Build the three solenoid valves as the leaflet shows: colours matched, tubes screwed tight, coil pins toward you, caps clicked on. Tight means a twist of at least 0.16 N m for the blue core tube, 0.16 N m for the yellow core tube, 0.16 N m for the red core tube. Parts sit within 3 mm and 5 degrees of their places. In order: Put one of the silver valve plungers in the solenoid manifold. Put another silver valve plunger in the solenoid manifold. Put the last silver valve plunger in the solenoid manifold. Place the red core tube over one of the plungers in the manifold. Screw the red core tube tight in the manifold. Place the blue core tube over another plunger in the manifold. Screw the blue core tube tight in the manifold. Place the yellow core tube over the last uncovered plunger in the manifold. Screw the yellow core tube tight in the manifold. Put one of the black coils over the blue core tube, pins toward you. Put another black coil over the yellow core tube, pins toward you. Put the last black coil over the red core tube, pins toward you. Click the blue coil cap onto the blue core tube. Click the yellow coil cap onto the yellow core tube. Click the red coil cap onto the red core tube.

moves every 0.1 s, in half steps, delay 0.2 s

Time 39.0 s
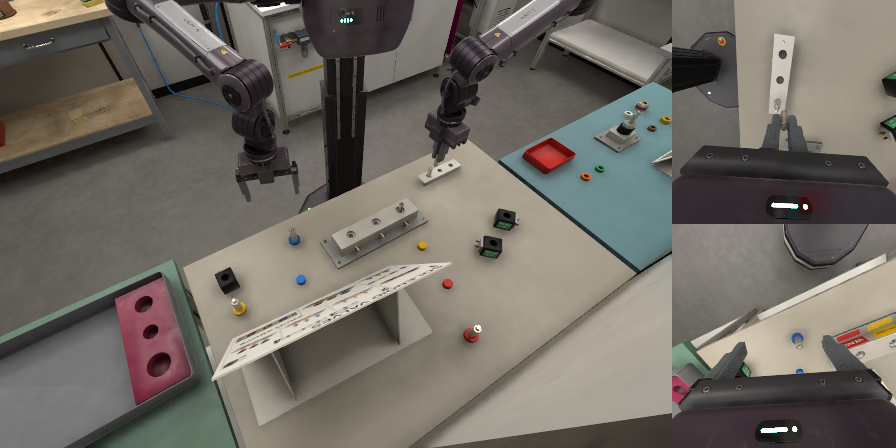C554 R460657384500600500598500518110e407557426 L566665419500600500559500419010e627570450

L410490413500472500500e405494425
L410490415498472500500e398484434
L412492413498472502500e393484445
L417498418498474502500e388490455
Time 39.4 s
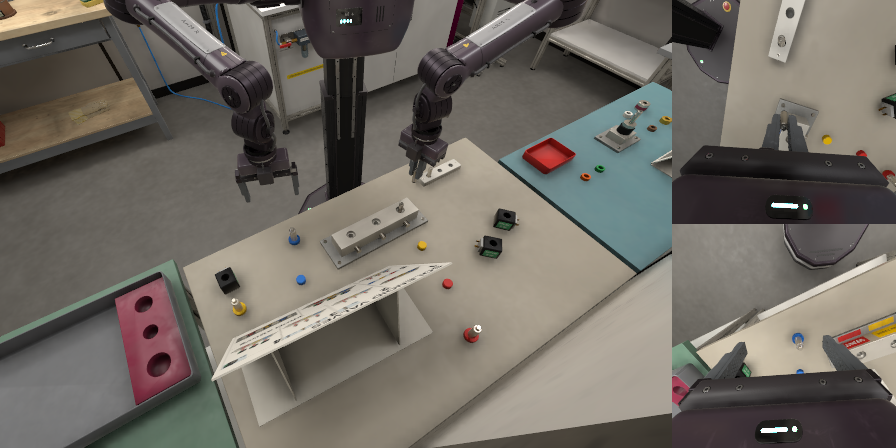C554 R460657384500600500598500518110e407557426 L548664401501600501573500432010e605567432

L425504424498476500500e395502466
L436514438498480500500
L459524462498486500500
L482522480498492502500
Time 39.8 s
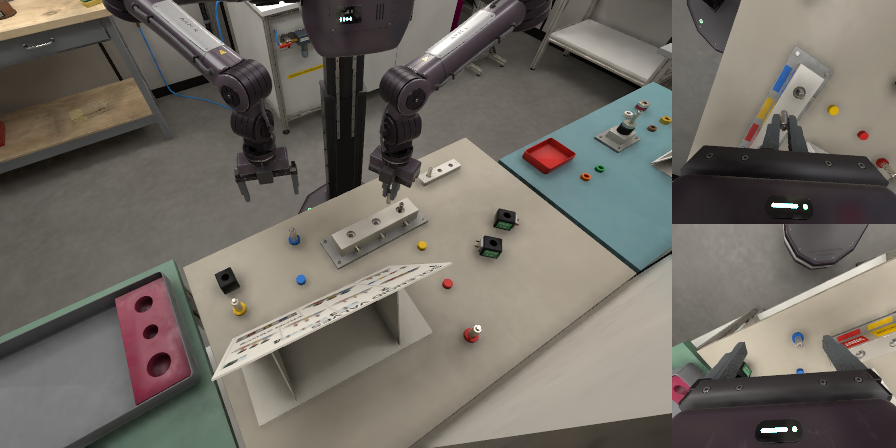C554 R459657384500600500598500518110e407557426 L530664384501600500585500447010e582567425

L497518494
L504508500
hold
hold
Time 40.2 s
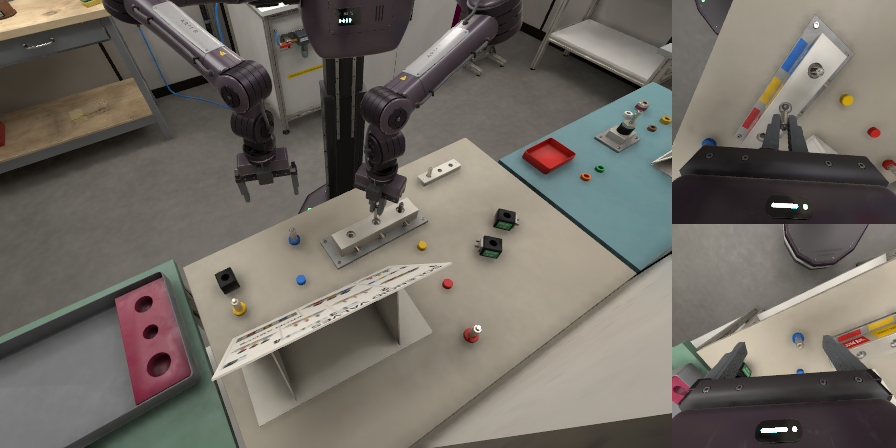C554 R460657384500600500598500518110e407557426 L525669379500600500588500452010e578570424

hold
hold
hold
L506500505
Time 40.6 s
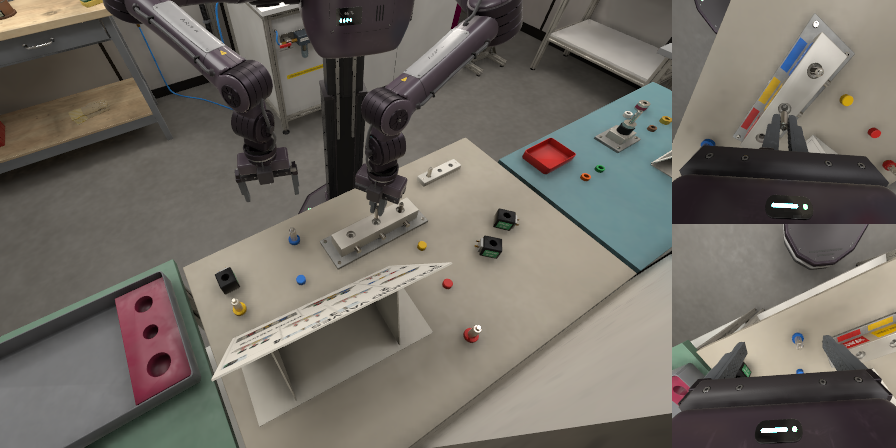C554 R460657384500600500598500518110e407557426 L525669379500600500588500452010e578570424

hold
hold
hold
hold
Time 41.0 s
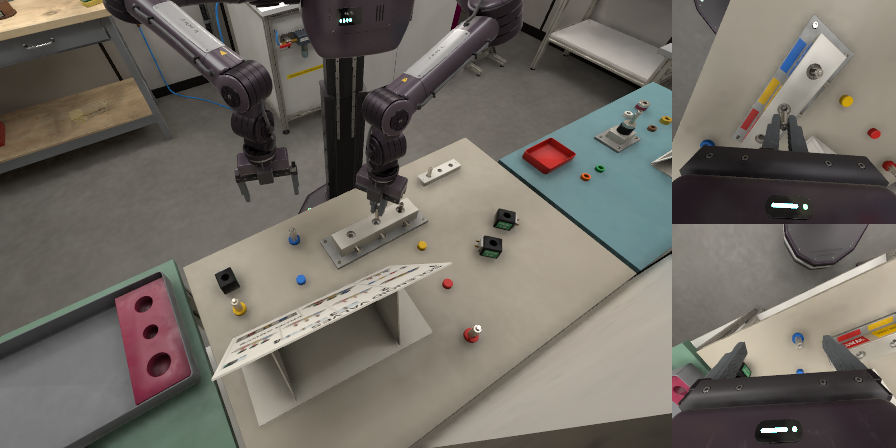C554 R460657384500600500598500518110e407557426 L526669379500600500588500452010e578571424

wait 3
L502502502
L500510502
L500516502
L502516502
L502516502
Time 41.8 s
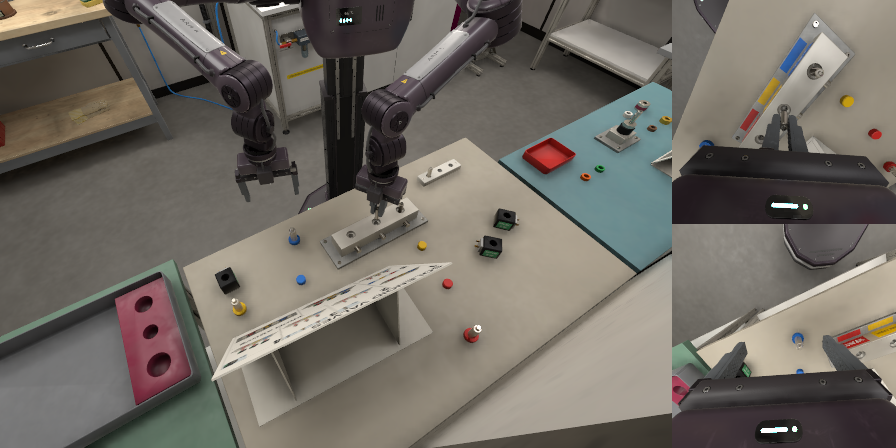C554 R460657384500600500598500518110e407557426 L526671379500600500588500452010e577572424

L502518504
L502518504
L502516502
L502512502
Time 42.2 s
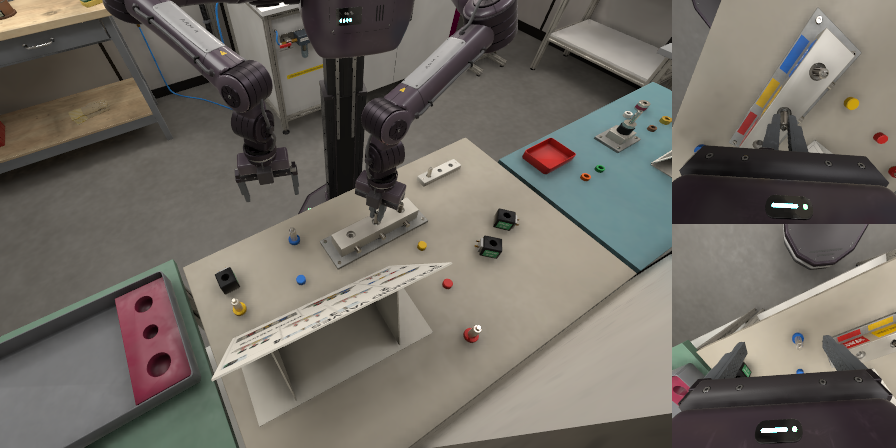C554 R460657384500600500598500518110e407557426 L526676379500600500588500452010e576575424

L502506504
hold
hold
L502498502500500500518
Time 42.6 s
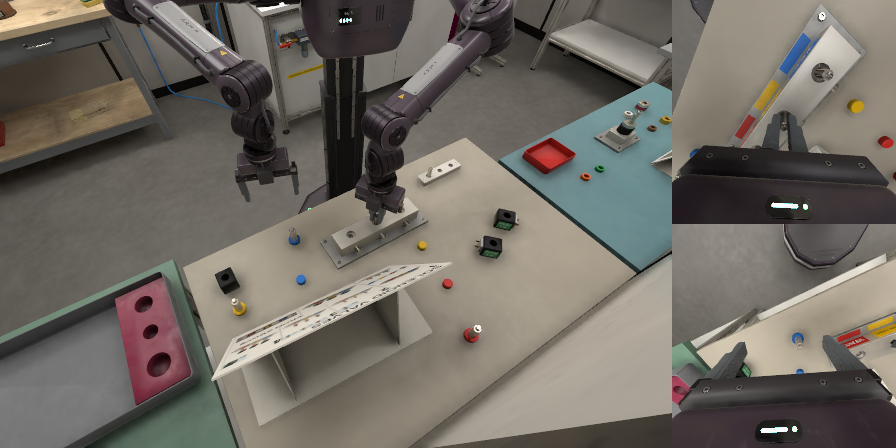C554 R460657384500600500598500518110e407557426 L526678379500600500588500452010e576576424

hold
hold
hold
hold
hold
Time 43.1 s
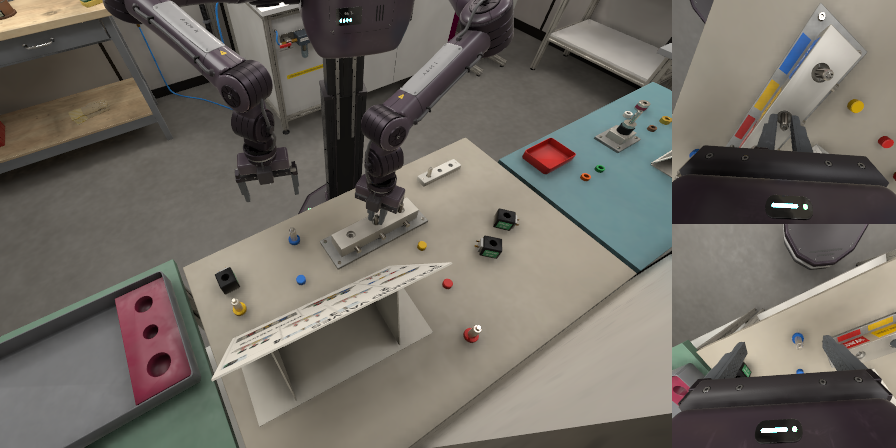C554 R460657384500600500598500518110e407557426 L526678379500600500588500452028e576576424

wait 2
L502478504
L504458504
L509450511
L518454522e526466502
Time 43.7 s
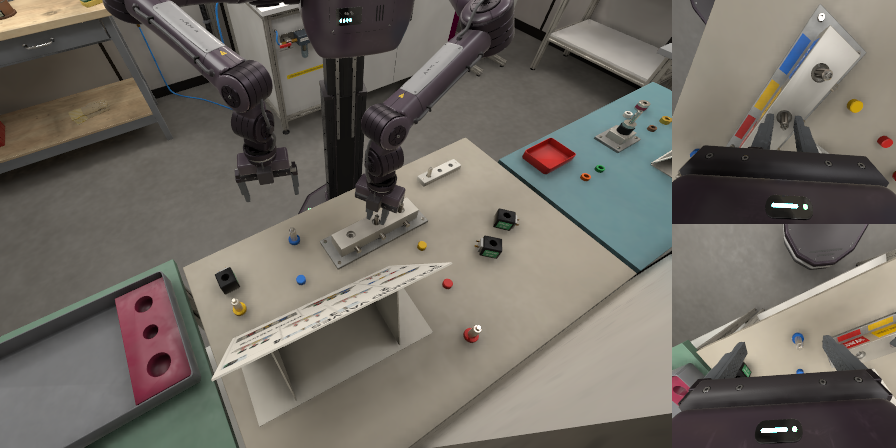C554 R460657384500600500598500518110e407557426 L526675379500600500588500452028e577573424

L540474546
L564494570
L578506586
L586510593
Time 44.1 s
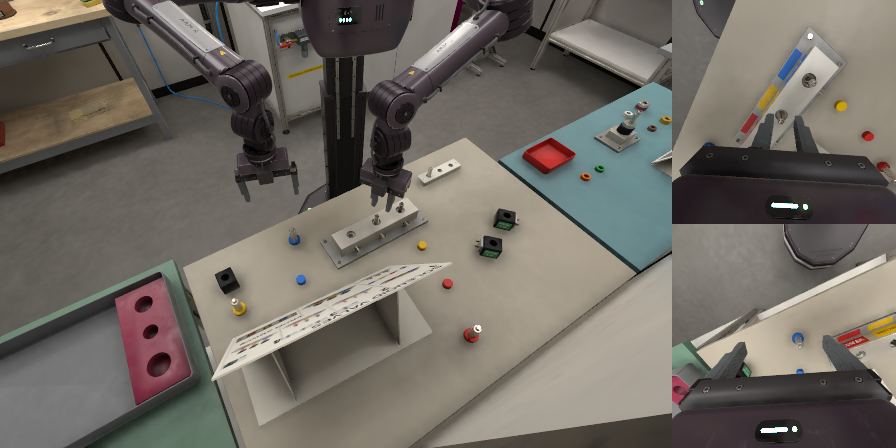C554 R459657384500600500598500518110e407557426 L532667386500600499588499452028e591568427

L585514597e592498545
L583514596e589496553
L583512594e585500560
L582512592e582500568
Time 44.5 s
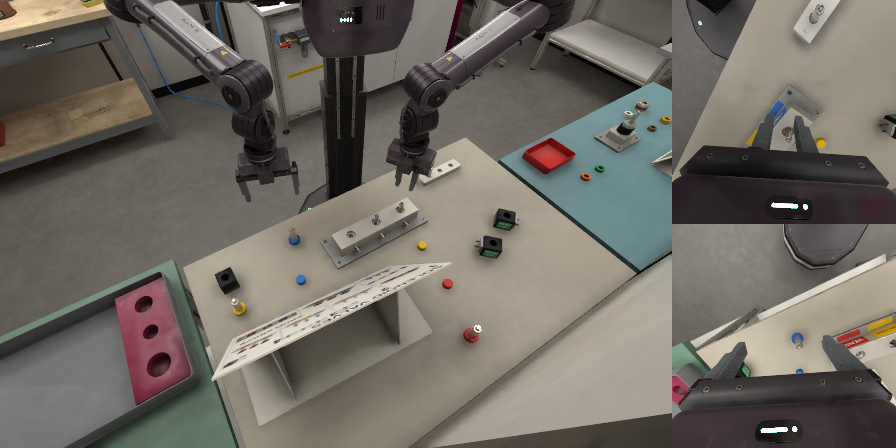C554 R460657384500600500598500518110e407557426 L551670406500600499588500452028e613568437

L571510579e563502560
L554508561
L534506539
L518502522
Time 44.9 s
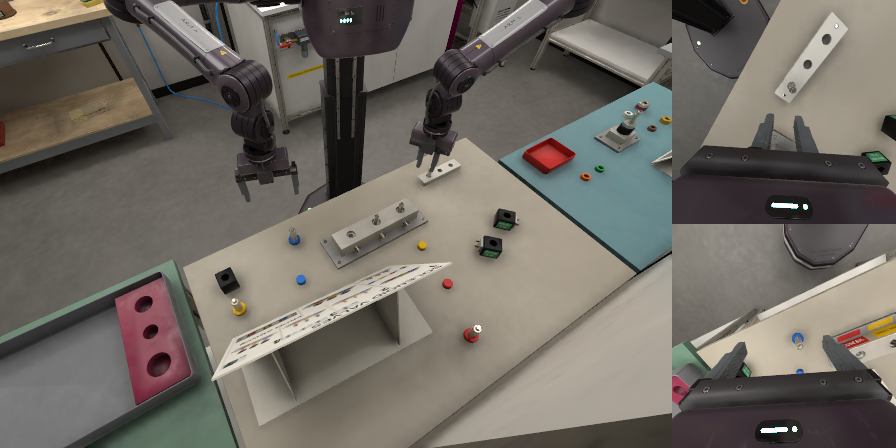C554 R460657384500600500598500518110e407557426 L567672424500600499588500452028e628568451

L507500509
L504500504
hold
hold
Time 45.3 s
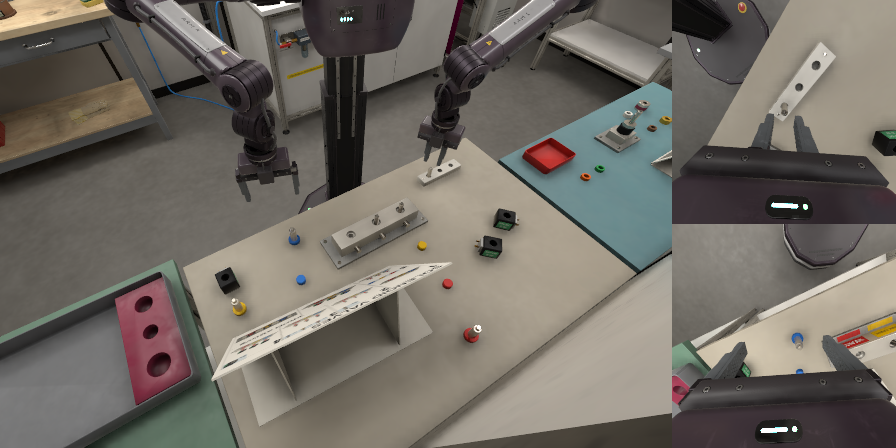C554 R460657384500600500598500518110e407557426 L571673428500600500588500452028e631568454

hold
L500498502
hold
L498498500
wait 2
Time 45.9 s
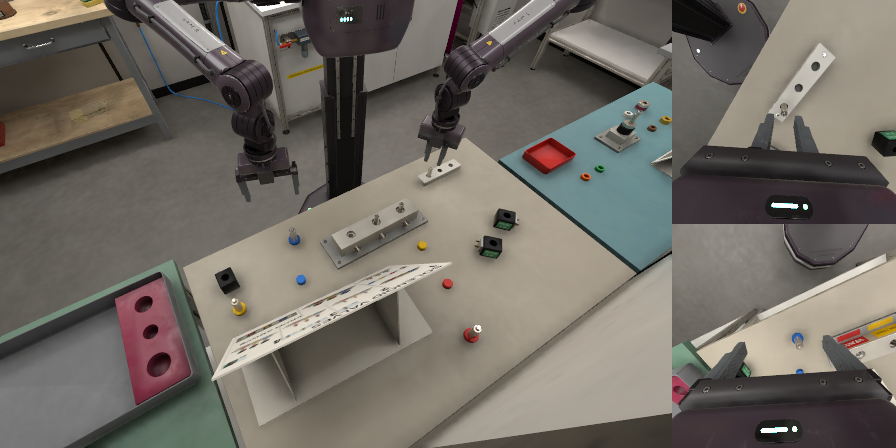C554 R460657384500600500598500518110e407557426 L571673428500600500588500452028e630568454

hold
L500516502
L500534502
L500542502
